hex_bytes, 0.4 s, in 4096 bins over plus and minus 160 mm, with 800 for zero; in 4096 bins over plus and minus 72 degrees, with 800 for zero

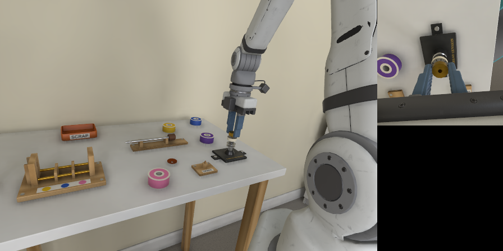R 168 235 636, 0 100 0, 44 0 -90, 26. Base. Camera 324, 3 34 94, 100 -9 0

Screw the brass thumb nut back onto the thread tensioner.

8008008008017FBDB1FF3800800800
